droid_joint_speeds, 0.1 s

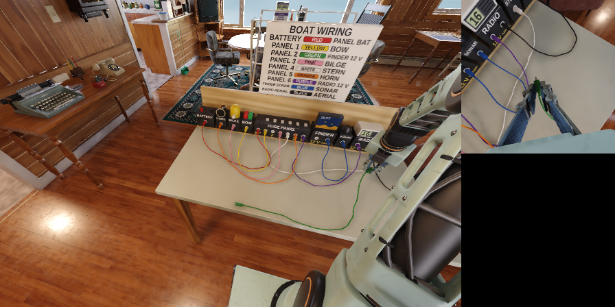R joints 20 26 -6 105 -6 29 19, 538 -270 124, 28 -24 -93, -63 -78 1, 13. Torso joints 299. Base. Camera -2 155 637, 68 17 -72, 24 -97 0

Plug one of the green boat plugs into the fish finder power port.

[-0.04, 0.24, 0.41, -0.34, 0.02, 0.06, -0.53, 0.94, 0.000, 0.000, 0.000, 0.00]
